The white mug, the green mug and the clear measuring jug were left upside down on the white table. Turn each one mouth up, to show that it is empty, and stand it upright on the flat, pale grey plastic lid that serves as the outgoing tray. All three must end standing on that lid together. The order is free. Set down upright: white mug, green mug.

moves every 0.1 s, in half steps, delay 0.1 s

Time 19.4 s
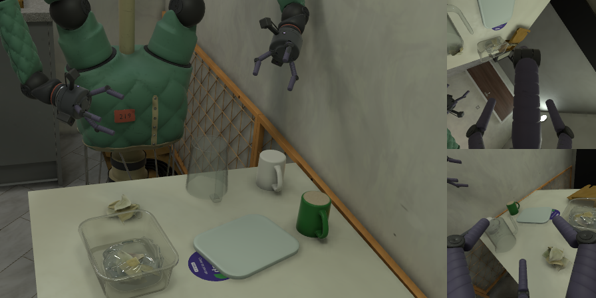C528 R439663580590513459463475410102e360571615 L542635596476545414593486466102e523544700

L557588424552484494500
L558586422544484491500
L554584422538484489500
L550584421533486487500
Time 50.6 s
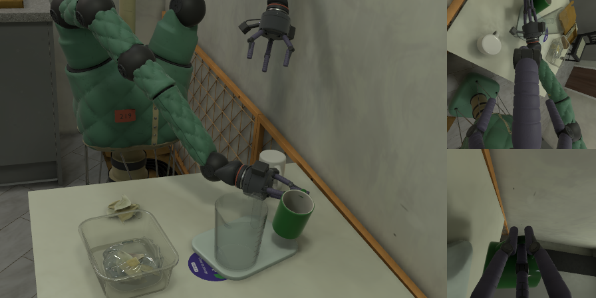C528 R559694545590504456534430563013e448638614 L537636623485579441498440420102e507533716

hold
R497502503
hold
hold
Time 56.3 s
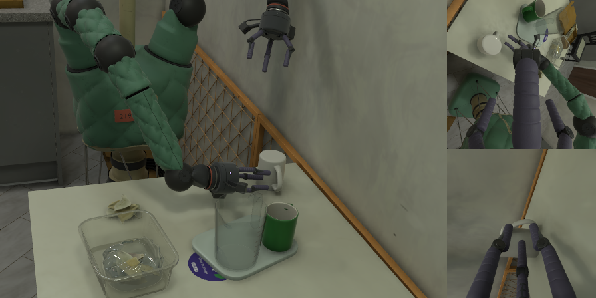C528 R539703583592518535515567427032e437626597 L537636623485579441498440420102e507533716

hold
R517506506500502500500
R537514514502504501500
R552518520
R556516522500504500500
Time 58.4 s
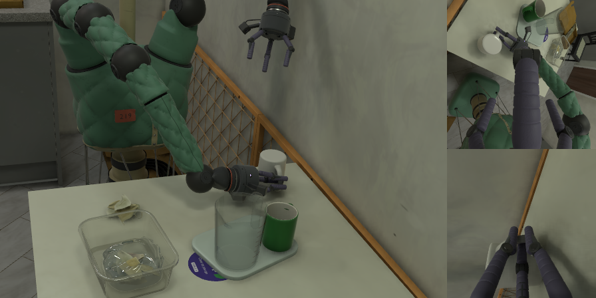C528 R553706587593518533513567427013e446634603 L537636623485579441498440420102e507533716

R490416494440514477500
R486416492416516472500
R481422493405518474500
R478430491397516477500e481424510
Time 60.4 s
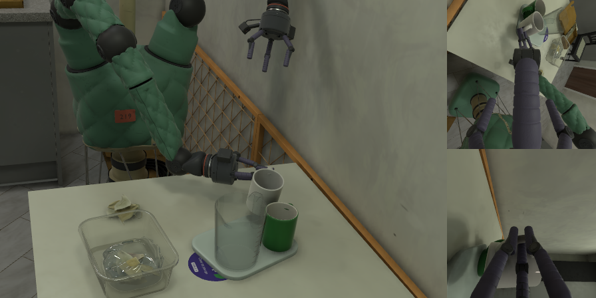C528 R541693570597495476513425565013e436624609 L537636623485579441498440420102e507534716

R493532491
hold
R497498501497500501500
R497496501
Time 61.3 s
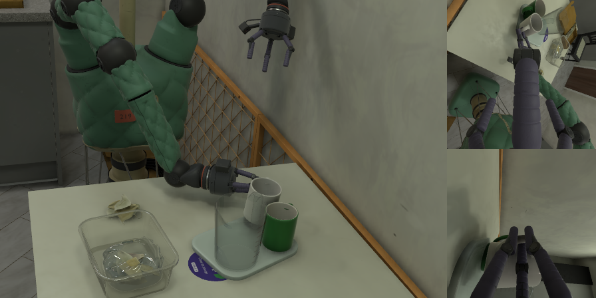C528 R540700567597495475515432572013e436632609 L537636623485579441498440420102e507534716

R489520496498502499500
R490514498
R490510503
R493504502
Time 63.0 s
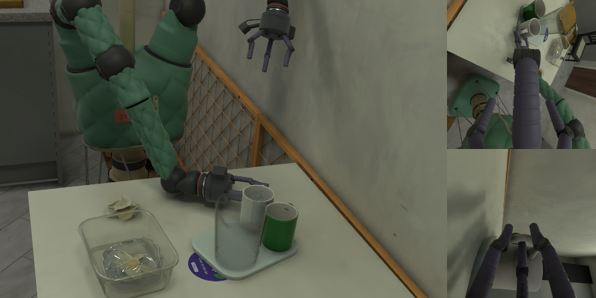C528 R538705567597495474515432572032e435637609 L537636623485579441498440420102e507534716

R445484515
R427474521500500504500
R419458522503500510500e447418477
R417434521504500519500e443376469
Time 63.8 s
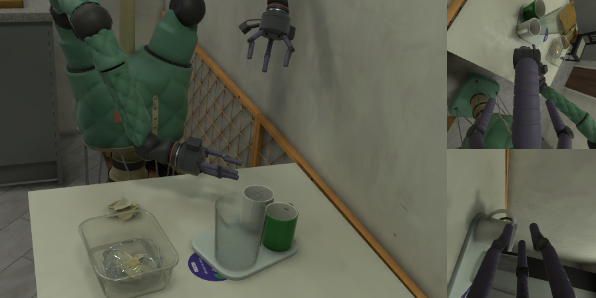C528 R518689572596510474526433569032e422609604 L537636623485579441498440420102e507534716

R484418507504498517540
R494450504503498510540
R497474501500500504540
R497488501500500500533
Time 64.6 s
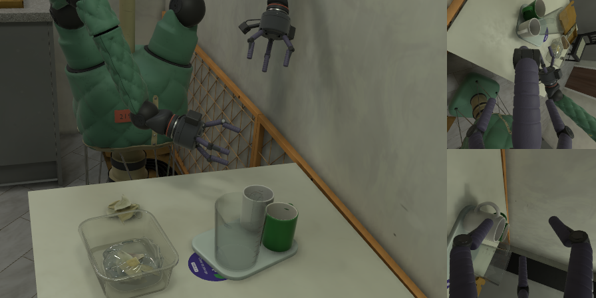C528 R515676573594520474533433567101e416589609 L537636623485579441498440420102e508534716

hold
hold
hold
hold
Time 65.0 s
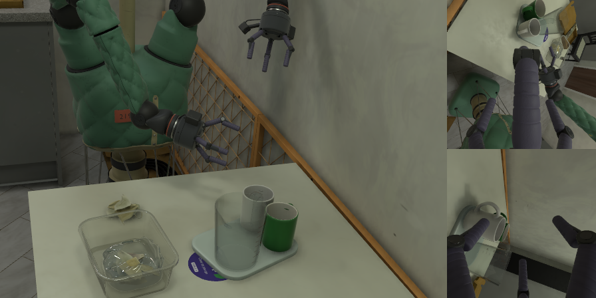C528 R515676573594521474533433567102e416589609 L537636623485579441498440420102e507534716

hold
hold
hold
hold
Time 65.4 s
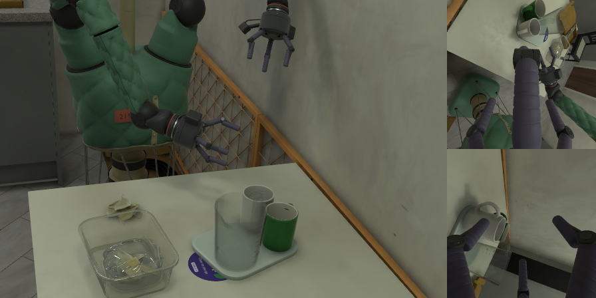C528 R515676573594521474533433567102e416589609 L537636623485579441498440420102e507534716

done
